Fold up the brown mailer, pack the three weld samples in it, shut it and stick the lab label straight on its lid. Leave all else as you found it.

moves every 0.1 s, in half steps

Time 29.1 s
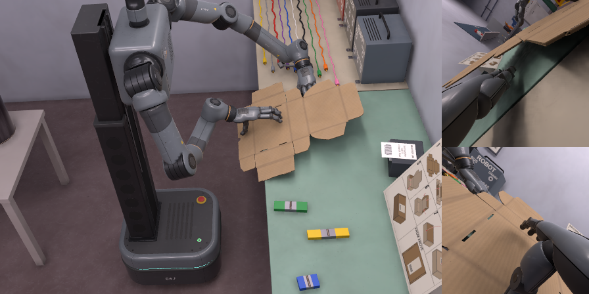C544 R513837627550586500586450500096t517463606i532630606m506631607r480630604e440797541 L565846673526592471497531595028t559397574i533357596m506347601r478356597e480764713

L505502450498510498500
L503502450498508498500
L503502454498506498500
L501502472500504498500
L502500492
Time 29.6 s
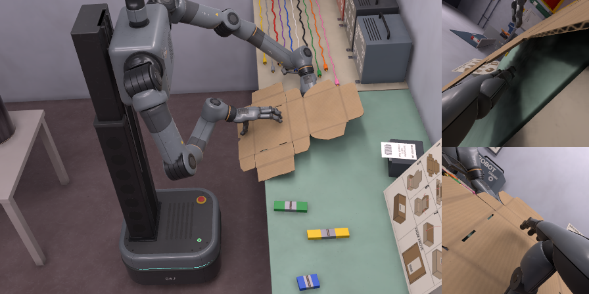C544 R513837626550586500586450500096t517463606i532630606m506631607r480630604e440797541 L566846662525592469503532595028t559397574i533357596m506347601r478356597e483767705

hold
hold
R480492516504498512500
R461484533507498526500e494508514
R453478541507498532500
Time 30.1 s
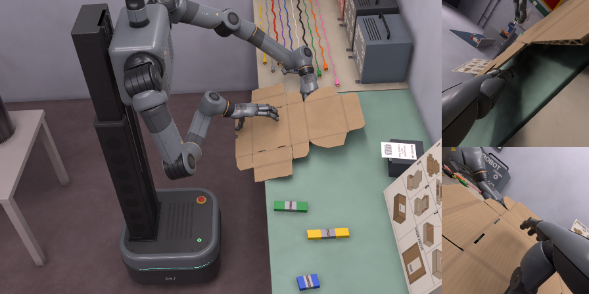C544 R509836630542591502591458499096t517463606i532630606m506631607r480630604e440798543 L566846662525592469503532595028t559397574i533357596m506347601r478356597e483767705

R455480541507496532500
R461484537507496530500
R469492531505498524500
R482514518502500514500 L502494496498502494500
R494534508 L504488496496504486500e500490516
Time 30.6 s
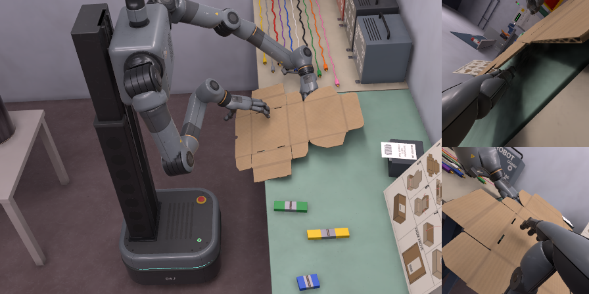C544 R499835639519598508598481500096t517463606i532630606m506631607r480630604e438801549 L566845662528590467505533594028t559397574i533357596m506347601r478356597e482767705

R500540502 L506484496494506484500e498488516
R500536500 L506484494494506484500e496494512
R500532498 L506484494496504484500
R500528498 L504484494496504486500
R500522498500500502500 L502490496496504492500
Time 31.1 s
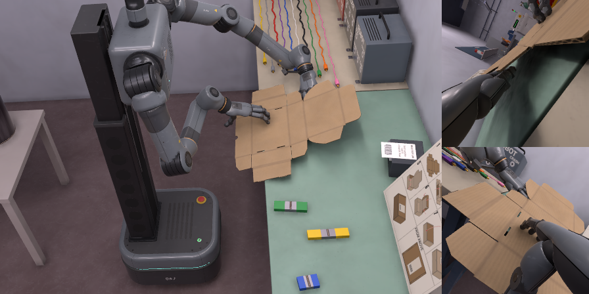C544 R498843639521597508598479500096t517463606i532630606m506634605r480630604e436801549 L568841660538584462514536592028t559397574i533357596m506347602r478356597e482765709

Rm500497503
Rm500495504
Rm500494505
R502512498m500494505
R502518498m500493506r500500501e508498498
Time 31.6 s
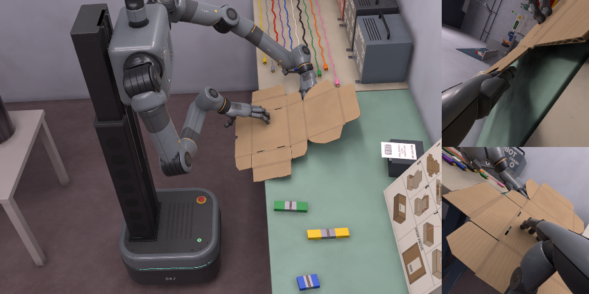C544 R498843639522597508597478499096t517463606i532630606m506635604r479631603e436801549 L568841660538584461515536592028t559397574i533357596m506347602r478356597e482765709

R502524498m500492506 Lm500499499
R502528498m500491507
R502530498m500490507 L504496498500500498500
R502528498m500488508 L508486484502506488500
Rm500487508r500498501 L513472470504512478500
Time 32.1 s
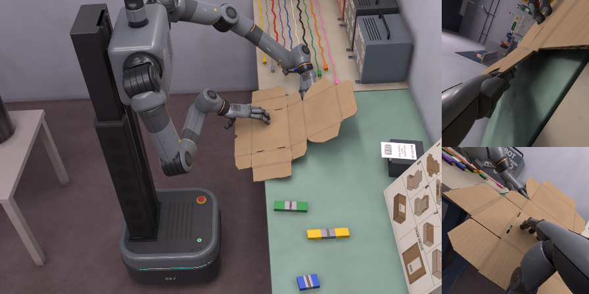C544 R499845639526596507597474499096t517463606i532630606m506636604r479632603e437801549 L569839658543581461520534592028t559397574i533358597m506347601r478356597e482764710

Rm500486509 L511468466503514472500
Rm500485509r500497501 L507468472503512470500m500500501
Rm500484510r500497502 L502472482503512470500i500498498
R502522498m500483510 L498474490503514470500
Rm500482510 L496476494503514472500m500500499
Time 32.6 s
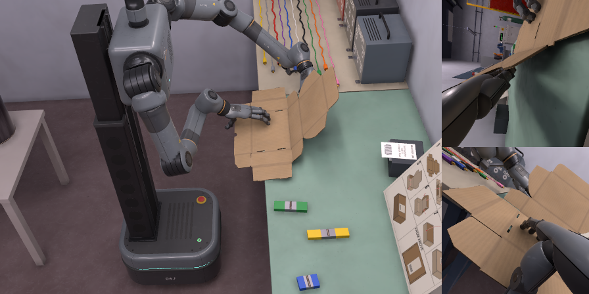C544 R499845639525596507597475499096t517463606i532630606m506635605r479631603e437801549 L570831653559568457539523589028t559397574i533357596m506347601r478356597e481761716

Rm500482510 L494474496503512472500m500501500
Rm500481510 L492474498501512472500m500500499
Rm500481510r500498502 L492476498501512474500m500500501
Rm500481509 L496486498502508484500m500499500
Rm500480509 Lm500500501
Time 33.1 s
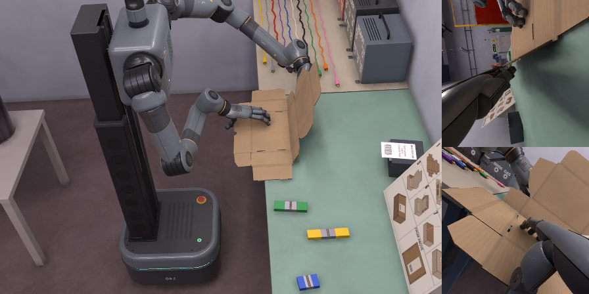C544 R499845639524597507597476499096t517463606i532630606m506634606r480630604e437801549 L569825652568555452551511586029t559397574i533357596m506346601r478356597e477760721

Lm500500499
Rm500479509 Lm500499498
Rt499500500 Lm500499499
L500498500500500498500m500500501
Rm500478510r500499501 L494492498502506488500
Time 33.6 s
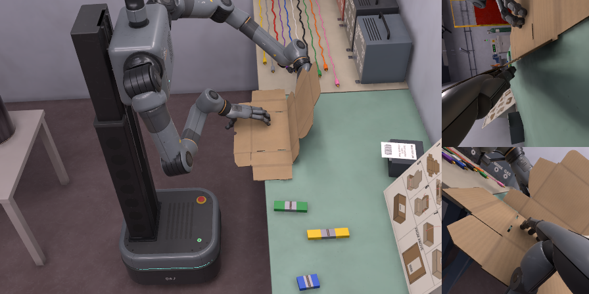C544 R499845639524597507597476499096t517463606i532630606m506633606r480630604e437801549 L569824652569554452551510585029t559397574i533357596m506346601r478356597e477760722

R496520498 L488486496505512476500
Rr500499500 L484482494505514470500
Rm500478509 L482480492507514470500
Rm500477509 L478480490509514470500
L476478489509514470500
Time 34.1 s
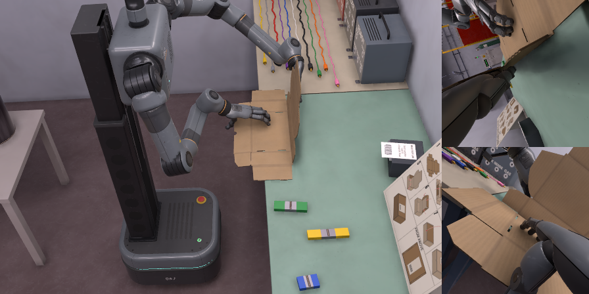C544 R499845639524597508597476499096t517463606i532630606m506633607r480630604e437801549 L564818650575538446561488578028t559397574i533357596m506347602r478356597e473759727

L468478485513514472500
Rm500476509 L462480481517512474500
Rr500500501 L453488475524506483500
L445500471530502495500i500499498e504444518
L445514477530496507500
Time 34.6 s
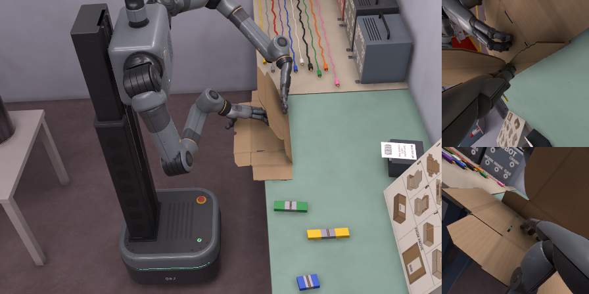C544 R499845639524597508597476499096t517463606i532630606m506632607r480630604e437801549 L552815644578538449563463569027t559397574i533359598m506347602r478356597e470751734

Rm500476509r500501500 L454526485526492513500
Rm500475509 L472520495516494512500i500498497
L490510500i500496496
Rr500499500 Lt499500500i501495494
hold
Li501494493
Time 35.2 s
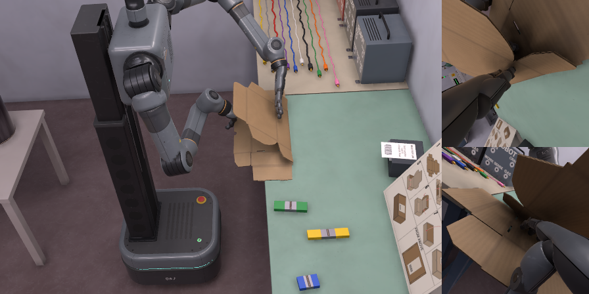C544 R499845639524597508597476499096t517463606i532630606m506632607r479631604e437801549 L548818643577546457562460568026t558397574i533361600m506347602r478356597e473743733

Rm500475509
L500506502500502500500t499500501i501493492
Rm500474509 L520496508488502498500
L542486517476502499500t501500500i501493491
L557492527470498505500i501495494
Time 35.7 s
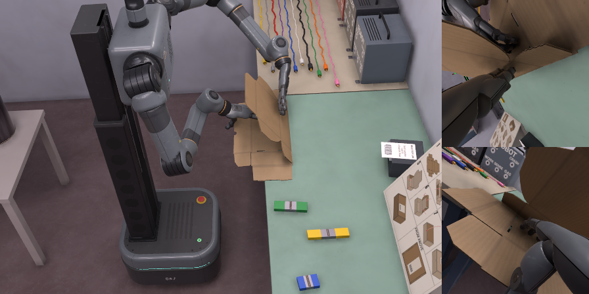C544 R499845639524597508597476500096t517463606i532630606m506632607r480631604e437801549 L554816645577541451562469572029t558397574i534355593m506347602r478356597e471748734

L557508529472494513500i501496494
Rm500474509 L545518525482492518500i500497497
Rm500474510 L532520521490490520500
L524520519494490520500
Rt499500499 L520522520496492518500i500501501
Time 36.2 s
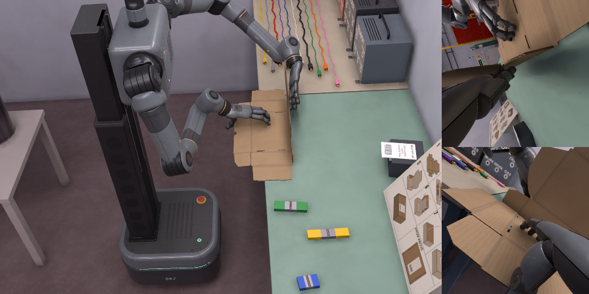C544 R499845639524597508597476500096t517463606i532630606m506631607r480631604e437801549 L563820651573548451560490579031t559397574i534352590m506347602r478356597e474755729

L518522518496496514500i500502503
L516522518496496512500i500502504
L514522518496496510500i499504505
L514522520498494512500
L515522530498494516500
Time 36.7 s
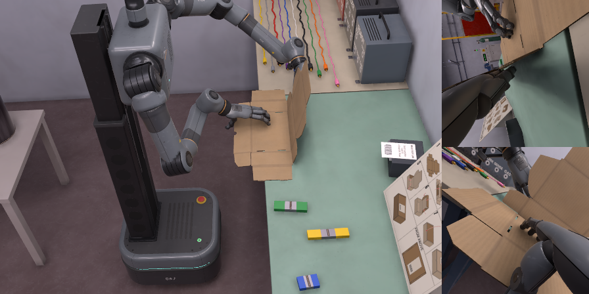C544 R499845639524597508597476500096t517463606i532630606m506631607r480631604e437801549 L566826655570554452557498582029t559397574i533357596m506347602r478356597e476757724

L517518546498492520500i500501501
L517514566501490526500
Rm500473510 L518510580503490530500
L512508588505488530500
L502506588505484530500
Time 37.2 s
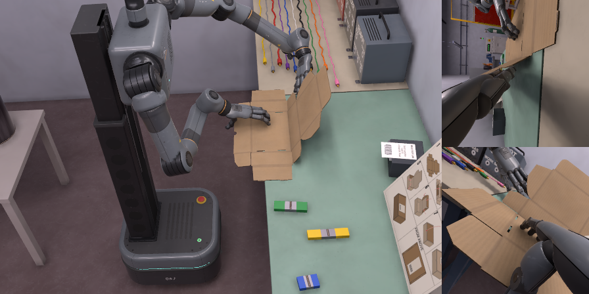C544 R499845639524597508597476500096t517463606i532630606m506631607r480631604e437801549 L569830676557571460547511587028t559397574i533358597m506347602r478356597e479757720

L488502592503478526500
L474498595500474522500e471472553
L466496597498472520500e463464559
L468494589498474518500e463472551
L481498554500484512500
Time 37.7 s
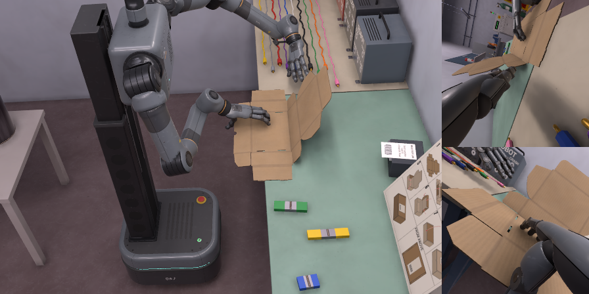C544 R499845639524597508597476499096t517463606i532630606m506631607r480631604e437801549 L562829701551582472523519596028t559397574i533358597m506347602r478356597e472751732

L496500518
hold
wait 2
Rm500474510
hold
Rt500501500 L504504500
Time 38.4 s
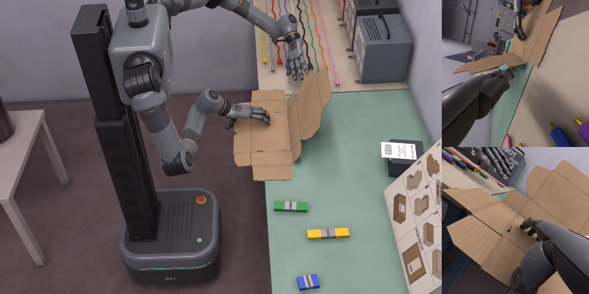C544 R499845639524597508597476500096t517463606i532630606m506631607r480631604e437801549 L561829701550582473522519596028t559397574i533358597m506347602r478356597e471750733

hold
hold
hold
R484478498494504520500 L458510503492488506500
R472438499489506526500i500497503m500483509r500497503 L412518504486478512500
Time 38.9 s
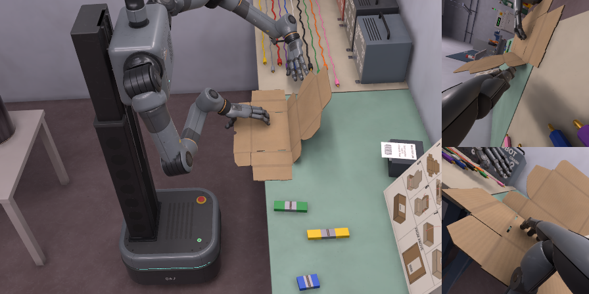C544 R498843639521598506598479499096t517464607i532630606m506623612r480631604e437802550 L559830701549582472519521596028t559397574i533358597m506347602r478356597e468749736

R476424493489498524500t500499499i499491507m500496504r501492507e510500512 L392516506486474514500
R488422484492486516500i499488510m500505503r501488510e520490490 L390512502486474514500
R501434474496476510500i499488509m500497506r501488509e521482468 L392514498484474516500
R511446472498470508500i499488508m500492507r501488508 L394514494484474516500
R517454476498468506500t500500501i499489507m500497503r501491506 L396514494484474514500
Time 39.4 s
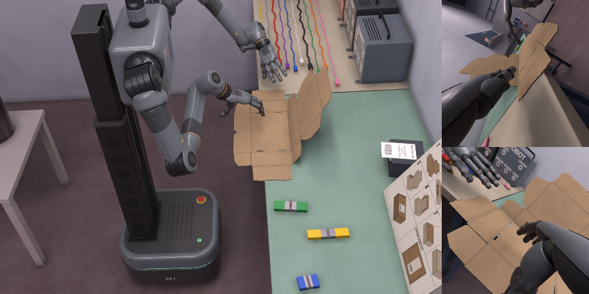C544 R495825634508600501599492514096t517464607i530616618m506612622r481616616e441799546 L529834702544586473490534593028t559397574i533358597m506347602r478356597e445742750

R518464480500468504500t500512508i500494502m500499499 L396514494484474514500
R516478480500468502500t500502501i500499500m500498501r500499501 L396512492484474516500e442466515
R512492478498468500500t500504504i500497502m500496502r500496502 L396510486486474516500e450464511
R512500478498468498500t500505505i500499502 L401512476486476514500e456472509
R512502478498466498500t500513508i500496502 L405514468486478512500e464482505
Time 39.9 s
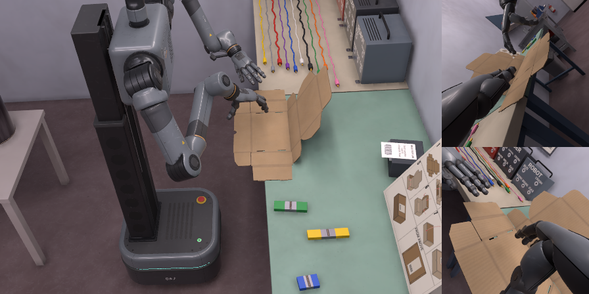C544 R499820629506600501590494544096t517470613i529609622m506608624r482609620e444791533 L501837698539588471463544582028t559397574i533358597m506347602r478356597e429734754

R514504480498466498500t500512506 L409520460486486508500e474498505
R516506482498468498500t500510504 L413524450486494504500e484516502
R518508482498468498500t500505502i500496502m500497501 L419526440484498502500
R520508482498468498500t500518504i499488504m500493501 L422526432486498502500
R522508484498468498500t500503502i500501500m500501500 L420528430486498502500
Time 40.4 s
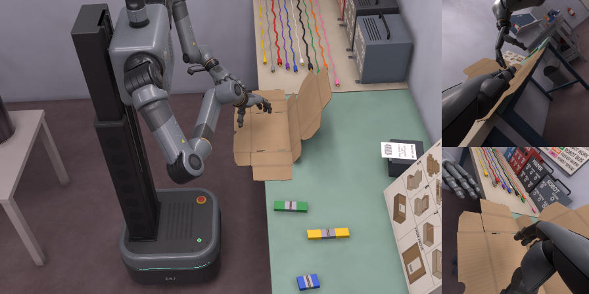C544 R504821624507600501571494570096t517487621i529603625m506605625r482607621e448781523 L478844684537585462455552572028t559397574i533358597m506347602r478356597e424738754

R522508486498468500500t500499501 L420528430486498502500
R522508488498468498500 L422528432486498502500
R524508489498468498500m500501500 L428530430486498502500
R526510489498468498500 L452540427486498500500
R528510491500468498500 L478552426488498498500
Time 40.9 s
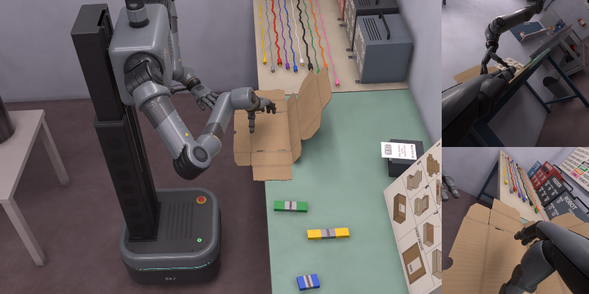C544 R510823620509600500547496588096t517486621i529607623m506608624r482607621e455770519 L459852664537580452452560564028t559397574i533358597m506347602r478356597e418756752

R528510493500468498500 L500562424492500496500e505594462
R528508493498468498500 L520562424494500496500
R528508495498468498500 L542544427496500498500
R528510497498468498500 L559522433498500498500
R526514499498468500500 L569506437
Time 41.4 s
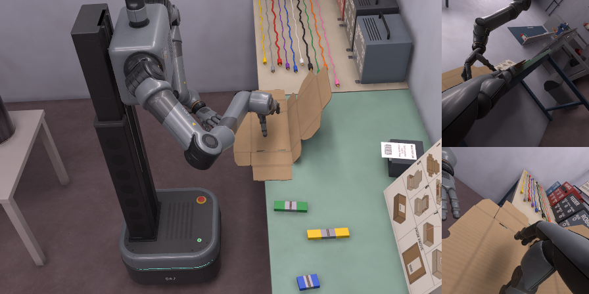C544 R517826619510599502521496598096t517486622i529607623m506608624r482607621e464761520 L465865646540576448454565560028t559397574i533358597m506347602r478356597e421778740

R524520501498472500500 L569498443
R514538502498484498500 L543496465
R504554502 L516496490
R498552500500500500500
R498534500
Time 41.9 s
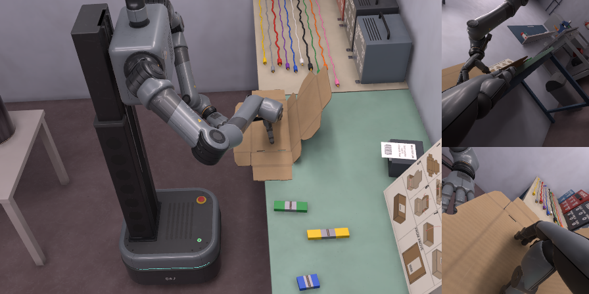C544 R521836620510599502504497600096t517486621i529607623m506608624r482607621e468763525 L477865636540576448454566560028t559397574i533358597m506347602r478356597e423783736

R498520498
Rt500502501
Rm500501500
R500520496t500503501
L500496498
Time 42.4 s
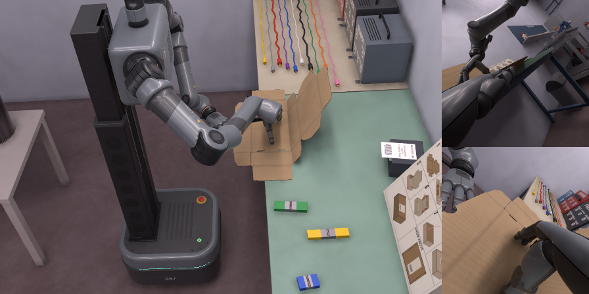C544 R521836620511599503505497600096t517484621i529607623m506607624r482607621e468763525 L476865636540575448454566560028t559397574i533358597m506347602r478356597e424783736

Rt500504502 L492474492502500502500
L486452484504500506500e466482517
Rm500502501 L488442484508498506500e456480517
Rt501505502 L496440486508500506500m500502502
L508438488508502506500m500502501e500474520
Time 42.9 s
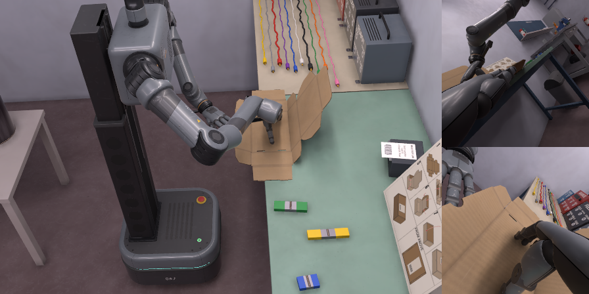C544 R521836620511599503504497600096t517485621i529607623m506607624r482607621e468763525 L473854633537580453451560563027t559397574i533358597m506348603r479360602e415779739

L524442491508502506500e565460529
L538448495510502506500m500498497r499495495
Rt501505502 L550460503516502512500r499492492
L558468507522502516500r499490490
Rm500502500 L558480511524500517500r499490489
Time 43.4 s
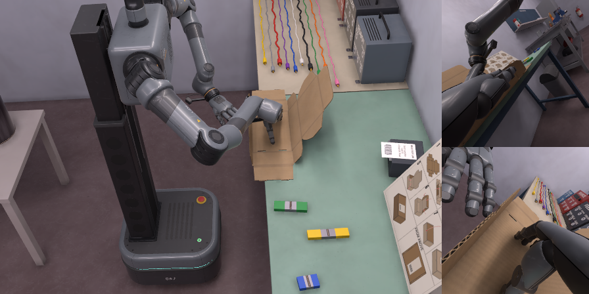C544 R521836620512599503505497600096t516486621i529607623m506608624r482607621e468763525 L479843633529587461447549569028t559397574i533358597m506348602r479363604e441765744

Rt502506501 L554494511520500516500r499490488e622428477
Ri500499500 L542502513514500512500r499492490e595438476
R496520498 L526504511508498506500
Rt503507502 Lr500497496
Lr500500501
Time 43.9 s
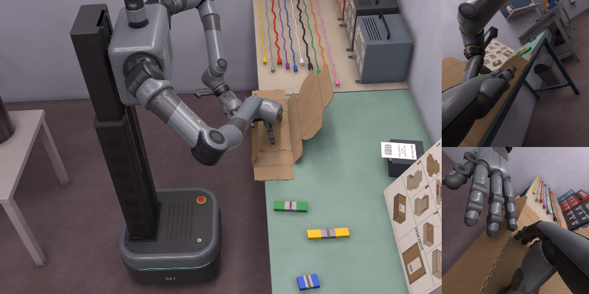C544 R521836619512599502505498600096t516486621i529607623m506609624r482607621e468763525 L487840634521594472444535575028t559397574i533358597m506347601r477349588e459754741

Rm500500501 L508506506502498502500r500502503
L512508506r500503504
Rm500500501 L516512508
L518516510r500503504e512496494
Rt504506502 L518518510e516496490
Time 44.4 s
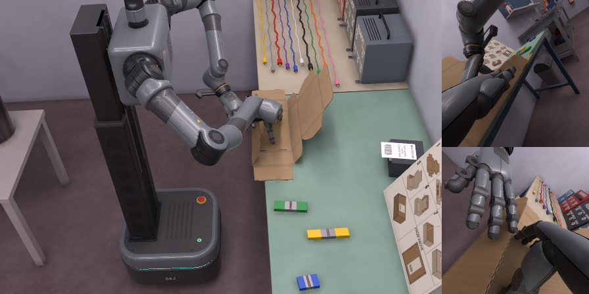C544 R521836619512599502505498600096t516486621i529607623m506609624r482607621e468763525 L489841634522594472444535575028t559397574i533358597m506347601r477349588e460754740

Rm500499500 L516516508r501504506e512498492
Lr501505508e506500496
Lr501506509
Rm500499501 Lr501508511
Rt504507503i500501500 Lr501511514
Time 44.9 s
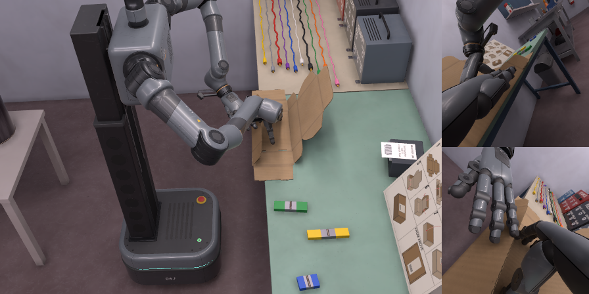C544 R521836620512599502504498600096t516486621i529606623m506608624r482607621e468763525 L490842634522593472444536575028t559397574i533358597m506347601r477349588e461754739

Lr501512514
Rm500499501 Lr501512514
Ri500499500m500499501 L496512510500496504500r501512513
L480510506494496500500
L464508503490496496500r501512513
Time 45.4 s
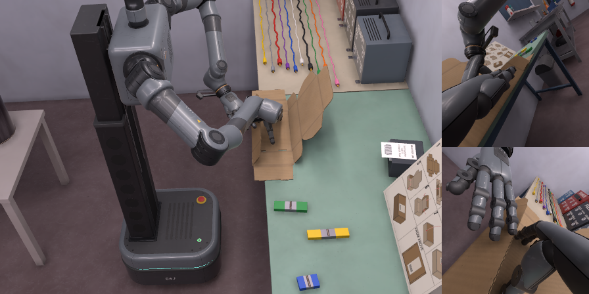C544 R521836620512599502504497600096t517486622i529607623m506608624r482607621e468763525 L489841634523593471445537575028t558397574i533358597m506347601r478352592e459755740

Rt504507502m500498501 L458508503488496494500r502514515
L462512503486496494500r502514515
L472520503488496494500
L478526504488496494500r501512512
L482528506490496496500
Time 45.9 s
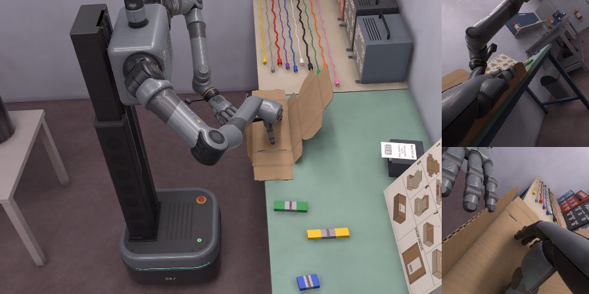C544 R521836620512599502504497600096t517486621i529607623m506608624r482607621e468763525 L479842632532586460449551569028t559397574i533358597m506347601r478357598e444765744

L486528506494496500500
L488528506496496502500
R496504498 L488524510496496502500
R500462494500498504500m500498500 L484524522r501507506
R502418490t504506502 L481522540502496506500r501506506
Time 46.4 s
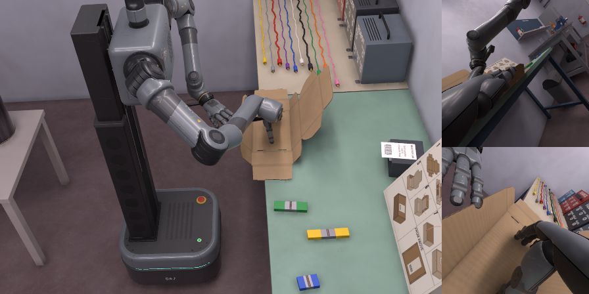C544 R521833619510599502504498600096t519491623i529607623m506607625r482607621e468761524 L474847634535582455451557566028t559397574i533358597m506347601r479363605e435769744

R496394484t500499500m500501499e497440468 L475514565504498508500r500499499
R482410482500506500500t497507501i500498501m500496500r500495500 L472502585508500506500r499492493
R472446489500520502500t496512500i499493502m500491500r501490500 L478494596512502506500r499492492
R468478495502530504500t497513500i499491502m500487500r501488500 L490488600516506504500r499494493
R468492501502536504500t499509499i499492501m500488500r501488500 L502480602520510504500
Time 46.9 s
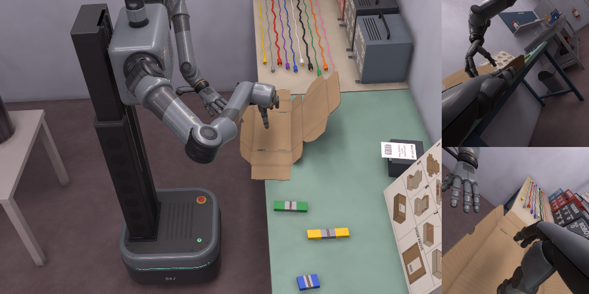C544 R516815616510600501516497599080t517503624i529601625m506598624r483598621e464752516 L468847656531587462449548571028t559397574i533358597m506347601r478358599e429751752

R468496503502538504500t500503499i499490500m500489500r501488500 L508472604522512504500r500498498
R466498503502538502500t500502500i499489500m500495500r500495500 L510470606522514504500
R466498505502538502500i499494500m500499500r500497500 L508470604522514502500
R468500505500538502500i500495500m500498500r500498500 L508468602522512502500
R472500505500536502500 L516470600522512502500
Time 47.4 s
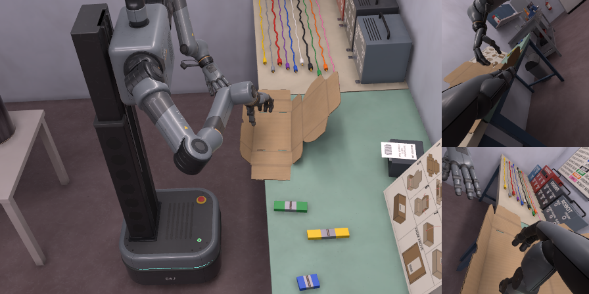C544 R507814617508600500550496586065t517507624i527588625m506589624r484588621e455761514 L470838685525594478458531585028t559397574i533358597m506347601r478356597e424724754

R476500505502536502500 L528472589522514502500
R478500506502538504500 L546472571520518500500
R478502504500538504500 L571474548516522498500
R482502504500538502500 L593476528514526496500
R484500504500538502500 L602478516512526494500
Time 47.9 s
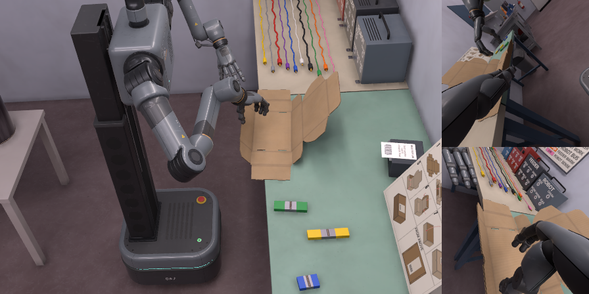C544 R501814618505600499577497563063t517507624i527586625m506587624r484587621e450772517 L485831702524597491476515596028t559397574i533358597m506347601r478356597e424717752

R486500504500536502500 L606478512512526494500
R486500502500536502500e499532526 L606478510514528494500
R488500500500538502500e501530526 L606476508514528496500
R490502500502538504500 L608476506514526496500
R494502498502536504500 L592478504512522496500
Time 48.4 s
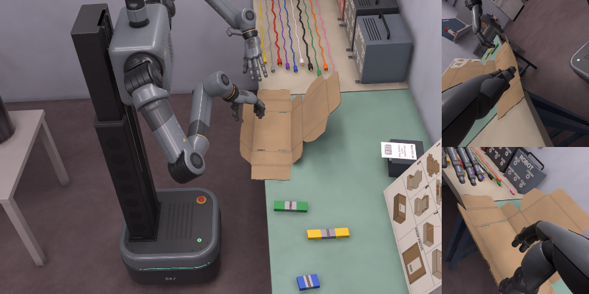C544 R498814618502600500595498532063t517507624i527586625m506587624r484587621e448781524 L515824705527596497502503600028t559397574i533358597m506347601r478356597e437729753

R494500496500536502500 L548488501506512498500
R494498496500538502500
R494498494500538504500
R496500494500532502500
L500500500
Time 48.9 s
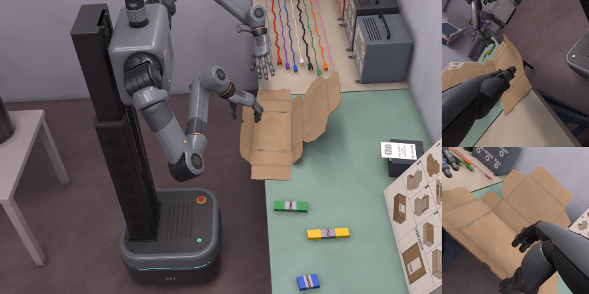C544 R496813617500600501600500498063t517507624i527586625m506587624r484587621e447789533 L521823705528596498507500600028t559397574i533358597m506347601r478356597e441732752

R500502498
R500500498500500500500
hold
hold
hold
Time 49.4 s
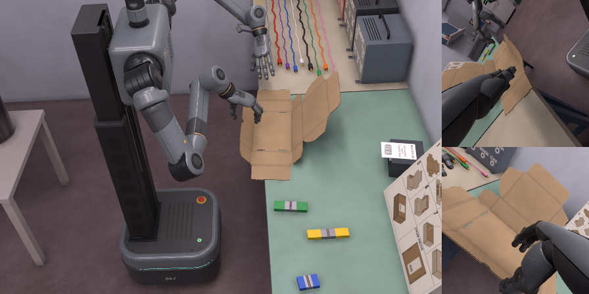C544 R496814617500600500600500496063t517507624i527586625m506587624r484587621e447789533 L521823705528596498507500600028t559397574i533358597m506347601r478356597e441732752

L498500500
hold
hold
hold
Lt509505501i500501501
Lt525530515i499504504m500504503r500502501
